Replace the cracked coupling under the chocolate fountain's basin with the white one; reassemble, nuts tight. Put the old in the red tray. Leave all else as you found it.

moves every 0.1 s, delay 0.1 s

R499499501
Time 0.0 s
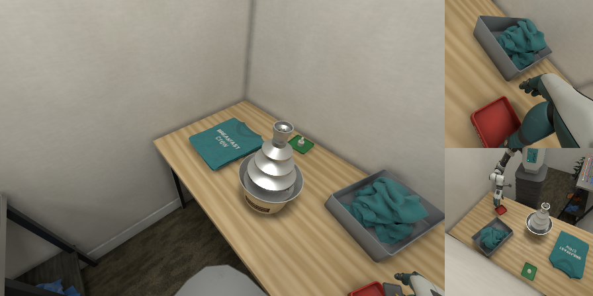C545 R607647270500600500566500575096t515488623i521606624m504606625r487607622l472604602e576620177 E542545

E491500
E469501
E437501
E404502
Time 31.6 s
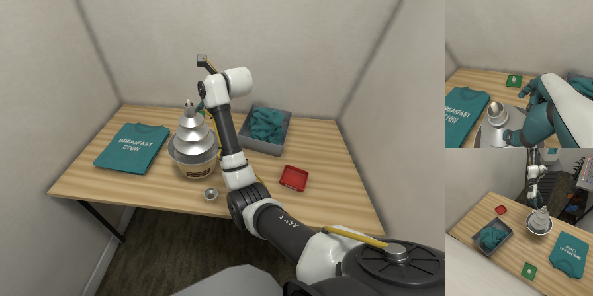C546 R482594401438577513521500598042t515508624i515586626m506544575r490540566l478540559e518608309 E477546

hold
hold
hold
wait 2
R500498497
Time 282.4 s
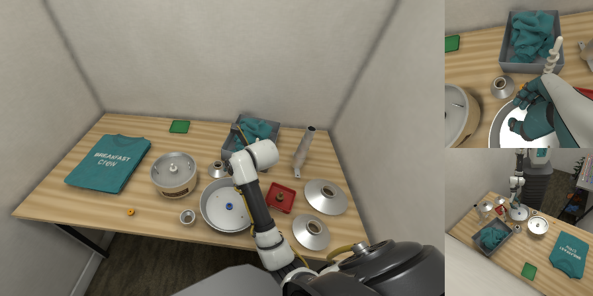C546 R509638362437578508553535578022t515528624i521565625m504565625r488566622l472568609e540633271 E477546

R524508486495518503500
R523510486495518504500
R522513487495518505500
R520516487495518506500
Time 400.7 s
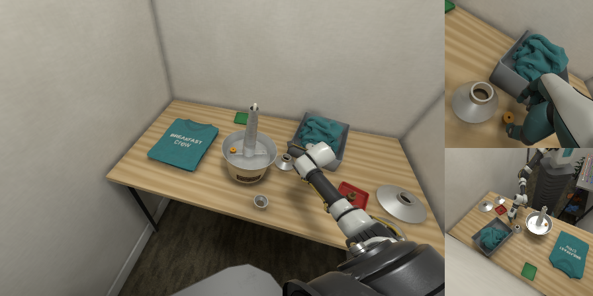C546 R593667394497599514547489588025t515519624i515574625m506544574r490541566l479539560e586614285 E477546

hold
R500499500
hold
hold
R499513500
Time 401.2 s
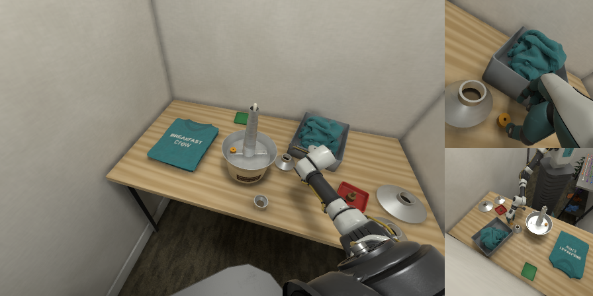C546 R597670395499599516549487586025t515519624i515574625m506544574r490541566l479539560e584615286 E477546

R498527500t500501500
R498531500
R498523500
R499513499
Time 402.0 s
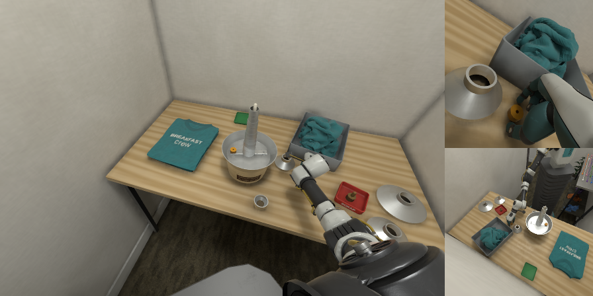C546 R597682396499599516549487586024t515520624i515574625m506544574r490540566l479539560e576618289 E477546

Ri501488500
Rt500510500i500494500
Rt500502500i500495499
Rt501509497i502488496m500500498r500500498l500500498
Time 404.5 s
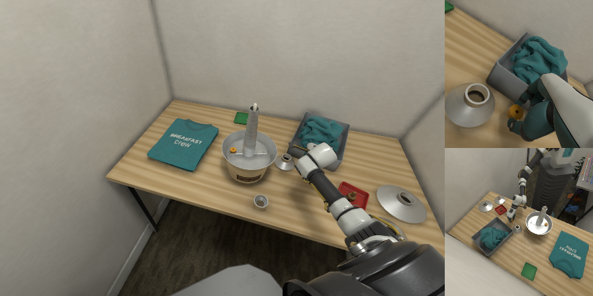C546 R594665395498599516542487590012t515527624i515564626m507545563r490543556l478542551e586614285 E477546

R476460497499481499500
R475459497499480500500
R475459497499480500500
R476462499499480500500
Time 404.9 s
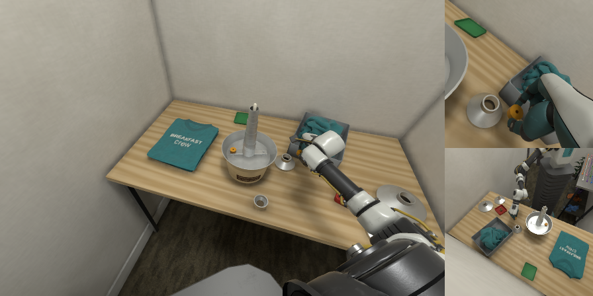C546 R584650394495599514517487598012t515527624i515564626m507545563r490543556l478542551e596606284 E477546

R478468501499480500500
R480475505499480500500
R482481508499480500500
R484484510499480500500
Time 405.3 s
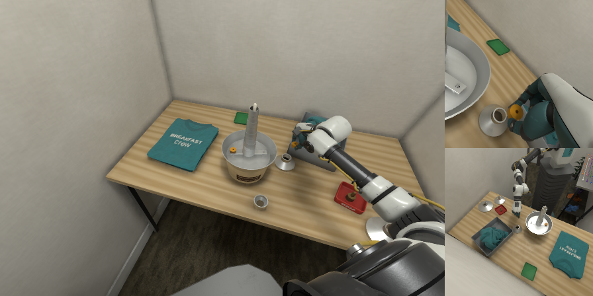C546 R576639395492599511490488599012t515527624i515564626m507545563r490543556l478542551e602597287 E477546

R485487510499481500500
R485487510500481500500
R484487510500480500500
R484488509500480500500
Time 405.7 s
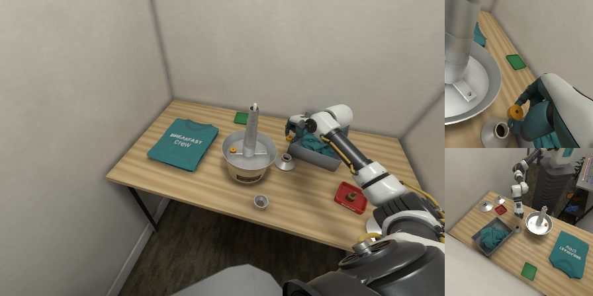C546 R569633400489599507460489591012t515527624i515564626m507545563r490543556l478542551e596597296 E477546

R483491508500480500500
R482496505499480499500
R480502502499480499500
R479507500500480499500
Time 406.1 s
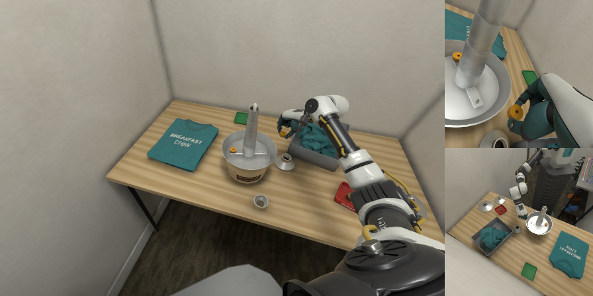C546 R563632402489599503439490579012t515527624i515564626m507545563r490543556l478542551e589598303 E477546

R478510498500480499500
R478511498500481499500
R478512497499483500500
R480513497499486500500
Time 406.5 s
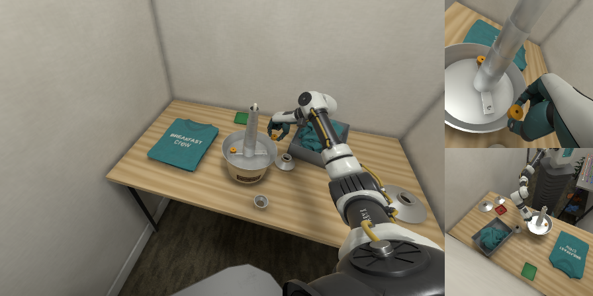C546 R554637402489599499419491557012t515527624i515564626m507545563r490543556l478542551e576599311 E477546

R482515497500490500500
R486514496500495500500
R491510496500498499500
R495505497
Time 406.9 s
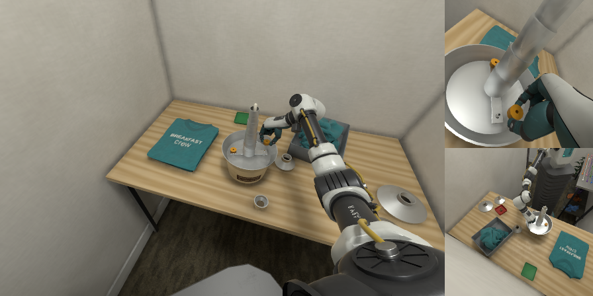C546 R548643401489599497414492549012t515527624i515564626m507545563r490543556l478542551e571600313 E477546

hold
hold
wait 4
R500497498
hold
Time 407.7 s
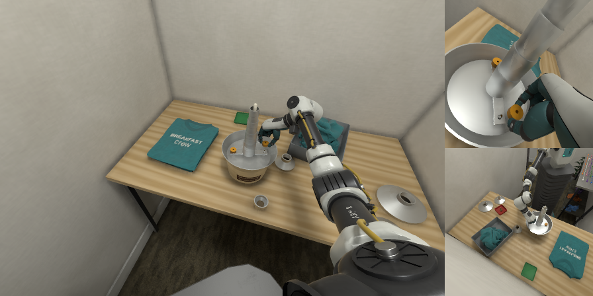C546 R548644401490599498413492549012t515527624i515564626m507545563r490543556l478542551e570601313 E477546

hold
R499498498
hold
R499498498
R499500494
R498502491500500501500
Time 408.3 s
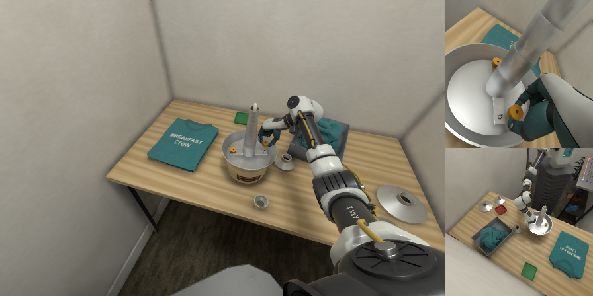C546 R548644400490599498413492549012t515527624i515564626m507545563r490543556l478542551e571602312 E477546

R498504489
R498503489
R499502492
R499500496499500500500
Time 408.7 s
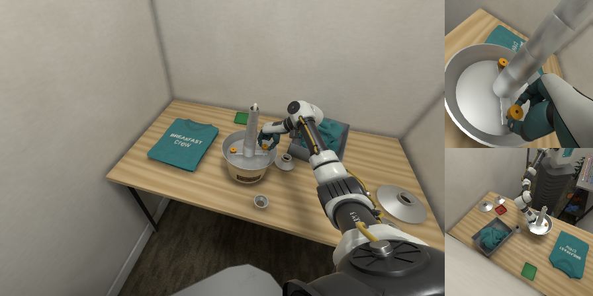C546 R547646397489599498413492549012t515527624i515564626m507545563r490543556l478542551e573603310 E477546

hold
hold
hold
R500498499501500499500
R500500499
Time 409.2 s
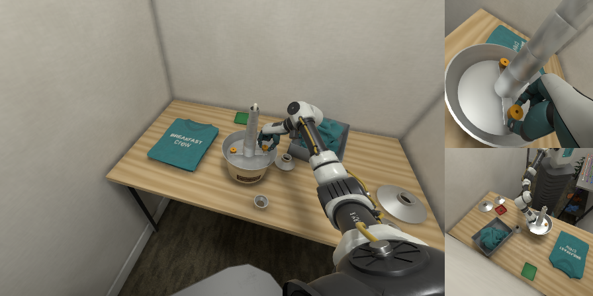C546 R547647397489599497413492549012t515527624i515564626m507545563r490543556l478542551e573604309 E477546

R500502499
R500504499
R500504499
R499504499
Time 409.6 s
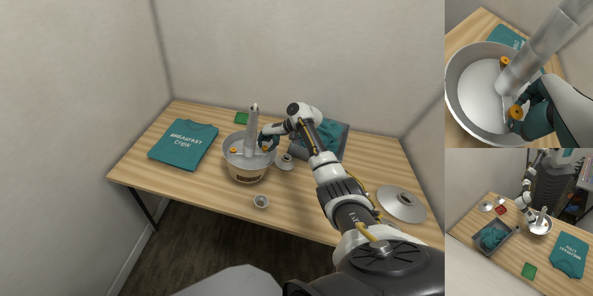C546 R547648397489599497413492549012t515527624i515564626m507545563r490543556l478542551e572604309 E477546

R499503498
hold
R500498499
hold
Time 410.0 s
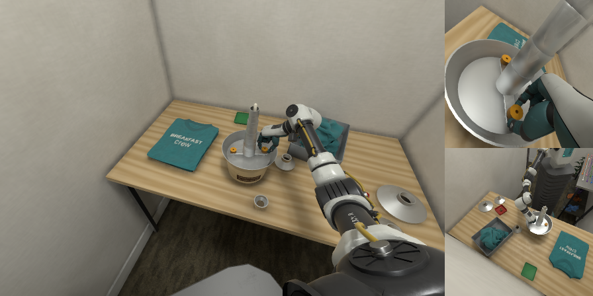C546 R547650397489599497413492549012t516527624i515563626m507545563r490543556l478542551e572604309 E477546

hold
R501498499498517501500
R501498499496535502500
R502498498496545504500
R502498498497546505500
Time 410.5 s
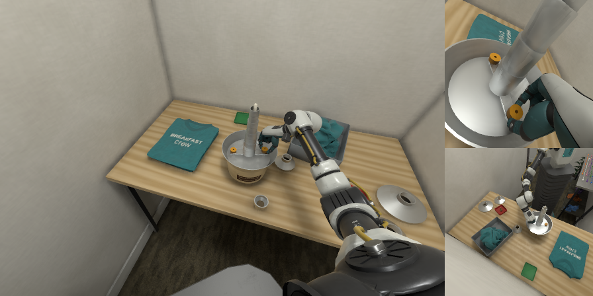C546 R547650397486599498438493578012t516527624i515563626m507545563r490543556l478542551e577609301 E477546

R502499498498546505500
R501499498499546505500
R501499497499547505500
R501499497500548506500
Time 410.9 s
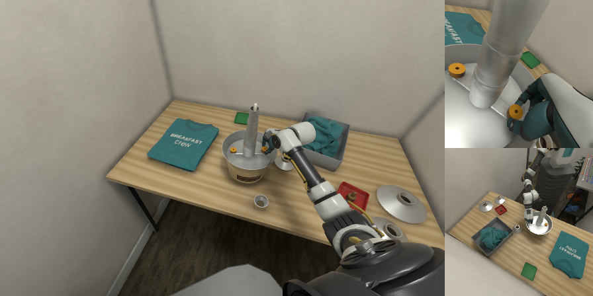C546 R548650397480598506489492599012t516527624i515564626m507545563r490543556l478542551e576615293 E477546

R500499497501548505500
R500499497502548505500
R500499497503548504500
R499499497504548504500t500518495i503483494
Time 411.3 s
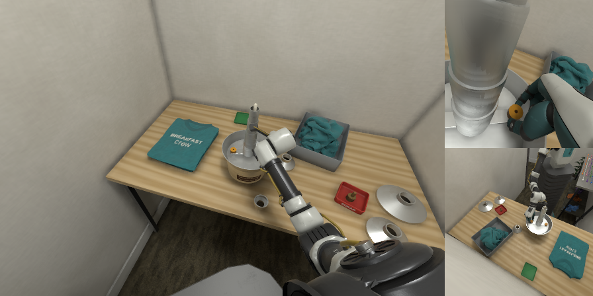C546 R548650397480596521554493584012t516527624i515563626m507545563r490543556l478542551e562624289 E477546

R498498497505538501500t500508498i501492498
R498498497507522497500t501500500i500501500
R499499498504494495500t501497500i500503500
R501499500499465495500t501496500i500504500
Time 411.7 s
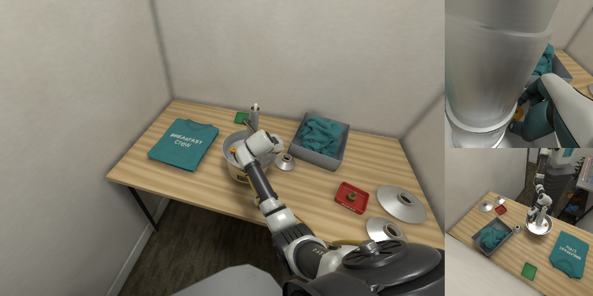C546 R548650396492594534581487557015t515526625i515566626m507545563r490543556l478542551e548627288 E477546

R503498501496449495500t500494500i500507500m500500502r500499502l500499501
R502496501497446495500m500498507r500498506l501498505
R499496501498448495500t500499500i500503500m500498508r500499505l500499504
R498496501500451495500t500501500m499499507r500498504l500500505
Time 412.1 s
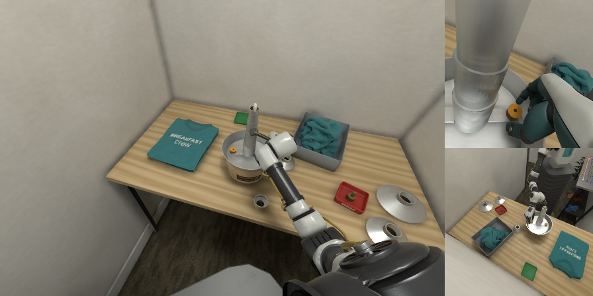C546 R548650397480596518524487596022t515521624i515572626m507543569r490541560l478540554e569622287 E477546

R498496501501453495500m499500505r500499505l500499504
R498497501501454495500m500500502l501499504
R498497501502456495500m500500502r500501503
R498496501502457496500t500505500i500493500r500501502
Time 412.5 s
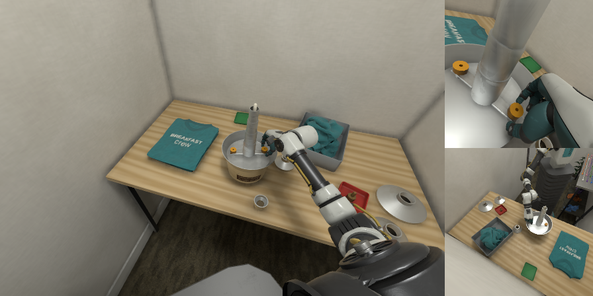C546 R548650397480598506462487592021t515522624i515572626m506543573r490540565l479539559e580613293 E477546

R499496500503457496500r500500501l500500501
R499495500504457497500t500505500i500493500
R498496500504462498500t499500500i500497499
R497497499503477499500t500505499i501491498m500501499r500500499l500500499
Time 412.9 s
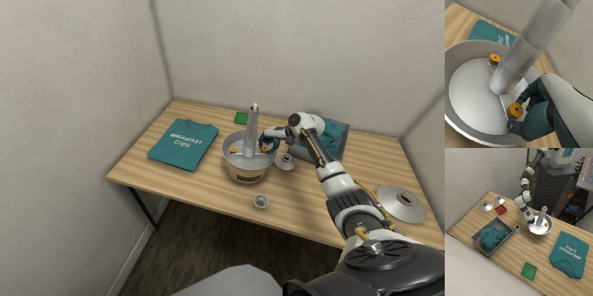C546 R548650397483599500422487561014t516527624i515568626m506543574r490540566l478539560e578607303 E477546

R498497498501496500500t500509497i502488496m500500497r500500497l501500497
R501498497498519501500i501490497
R501498497497535502500t501511497i502490497m500500497r500500497l501501497
R501498497497542503500t502512497i502487497m500500497r500500497l501501497
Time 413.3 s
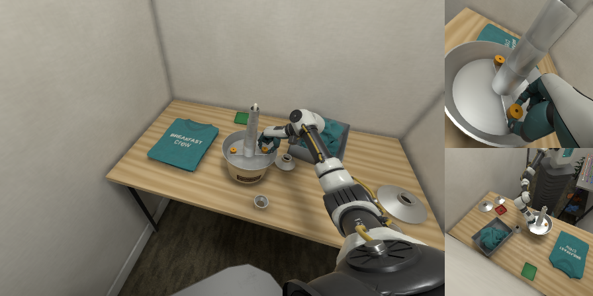C546 R548650397482598500424487563012t514527624i515565625m506543571r490540563l479539557e577606305 E477546

R500498497497543504500t502514496i502484495m500500497
R500498498498542505500t503515496i502481494m500500497r500500497l500500498
R499497498499542505500t503517495i503480493m500500497r500500497l500500498
R499497497500544505500m500500497l500500498
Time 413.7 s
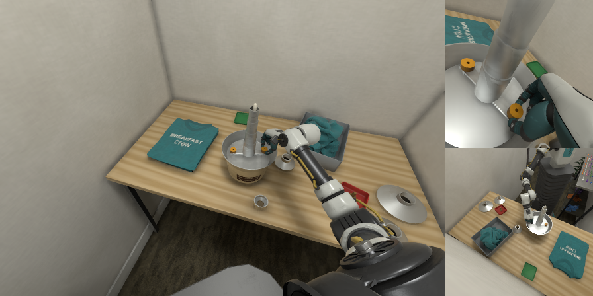C546 R548650397479597509479487597011t515528624i515565625m506543567r490540559l479540554e579615291 E477546

R499498497501546506500m500500497r500501498l500501498
R499498497502548506500m500500497
R498497497502548505500
R498498497503548504500t503518495m500501499r499501499l500501499
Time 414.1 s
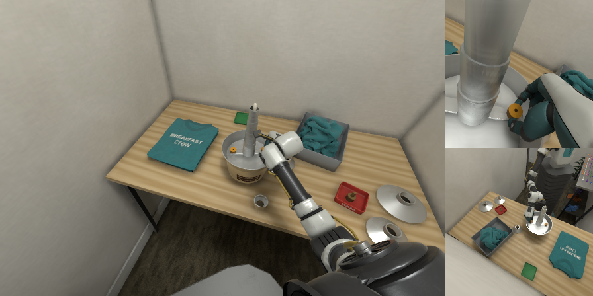C546 R548650397480596522535487593011t515528624i516565625m506543564r491541558l479541552e569623286 E477546

R497498498504548504500
R497497498504542503500t502510497i501490497r500501499
R497497499503527501500t500501500i500499500m500499500r501500501l500499501
R499497500501503499500t500498500i500502500r501499501
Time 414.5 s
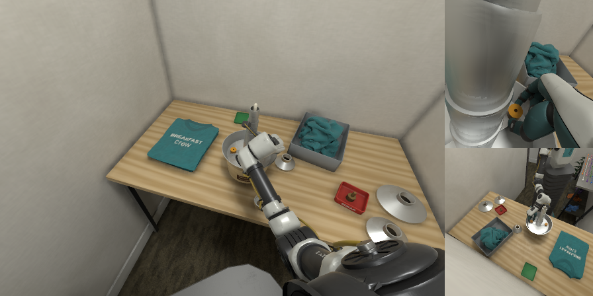C546 R548650396492593535582487556012t515527624i516565625m506544563r490542557l478542551e549627288 E477546

R501497501498473497500t501496500i501504500
R503498501496452496500i500504500
R502498501496446494500i500503500
R501497501497447494500
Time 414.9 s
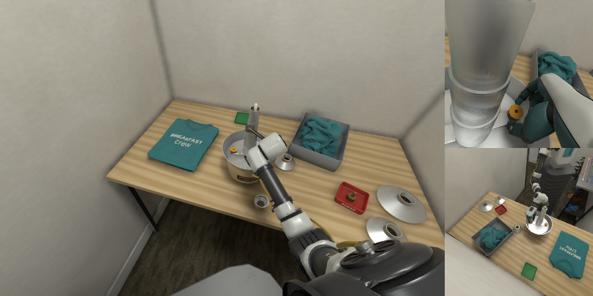C546 R548650397482595524546486588018t515523624i516569625m506543563r491541558l478541552e562625286 E477546

R499497501499450494500i500501500m500500503r500500502l501500501
R498497501500452495500i499501500m500500506r499500504l501499504
R498497500500454495500i499501500m500501507l500499503
R499497501501456495500t500499500i499501500m500500506
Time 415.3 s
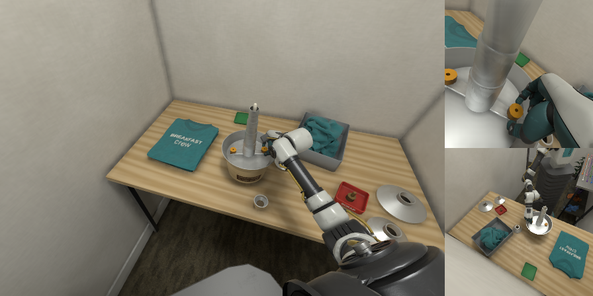C546 R548650397479597509481487597019t515523624i515570625m506543569r490540561l479540555e578616290 E477546

R499497501502456495500t500501501i500498500m500500506r500500505l500499504
R499497500503457496500t500504501i500495500
R498497500504457497500
R498497500504459497500t500505500i500495500
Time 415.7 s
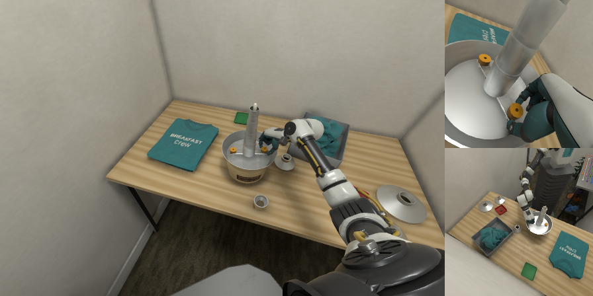C546 R548650397483598501429487569015t515526625i515568626m507543574r490540566l479539559e579608302 E477546

R498497499503472499500t500504499i500496499m500500499
R498497498501490500500t501511497i502489497m500500497r500500497l500501498
R500498498499513501500t501518494i502483494l501500497
R501498497497531501500t502519494i503483494m500500497r500500497l501501497
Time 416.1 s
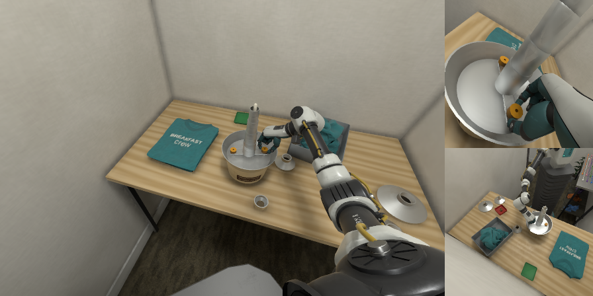C546 R547650397483599499415486552012t515527624i515566625m507543573r490540565l478539558e575604307 E477546

R500498497497541503500t502520494i503482494m500500497r500500497l501501498
R500497497497542504500i503481494m500500497r500500497l501501498
R499497497498542505500m500500497l500500498
R499497498499542505500m500500497r500500497l500500498
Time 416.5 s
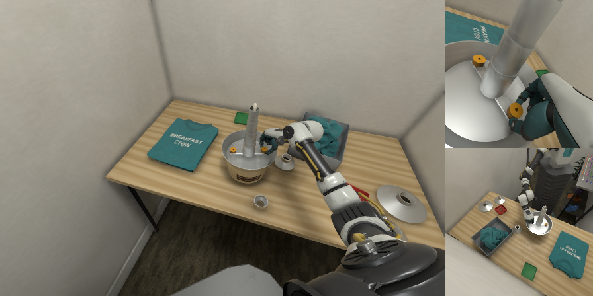C546 R548650397480598504454487588010t514529624i516566625m507543569r490540561l479540555e580611296 E477546

R499497498500543505500
R499498498501545505500t504518494m500500497r500501497l500501498
R498498498502547506500
R498498498502548506500
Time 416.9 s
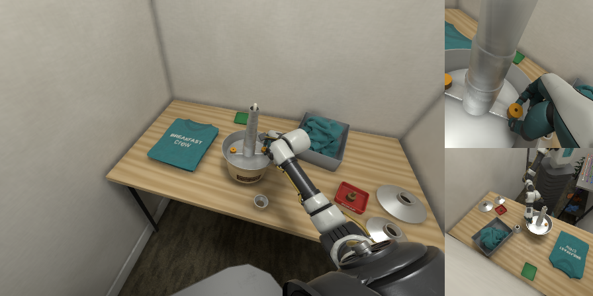C546 R548650397479596516514487598011t514529624i515565625m507543566r490541558l479541553e574620288 E477546

R498498498503549505500m500501498r499501499l500501498
R497498498504549504500
R497497498504545503500t502514496i502488496r500501499l500500499
R497497499503531501500t501504499i501497499m500499501r501500500l500499501
